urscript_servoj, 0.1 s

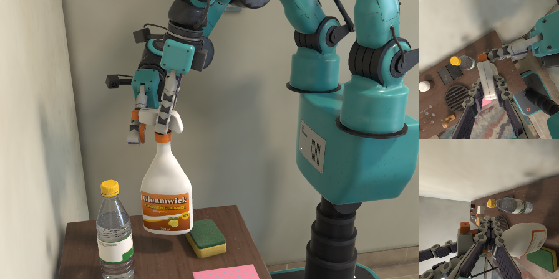R joints -26 45 137 56 51 22, 615 281 263, 27 86 -42, -13 -40 -91, 0. L joints 19 16 118 9 78 -37, 557 301 301, 24 -7 -97, -29 -96 0, 23. Torso joints 213. Camera 631 1130 616, -18 -90 -39, -98 19 0
servoj([-0.4581, 0.7838, 2.3950, 0.9839, 0.8981, 0.3865]) # right
rq_move(255) # right
servoj([0.3283, 0.2838, 2.0651, 0.1624, 1.3629, -0.6416]) # left
rq_move(204) # left
set_torso([0.213])

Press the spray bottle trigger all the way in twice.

servoj([-0.4839, 0.7567, 2.4281, 0.9732, 0.8796, 0.4038]) # right
servoj([0.3292, 0.2799, 2.0602, 0.1669, 1.3578, -0.6427]) # left
rq_move(255) # left
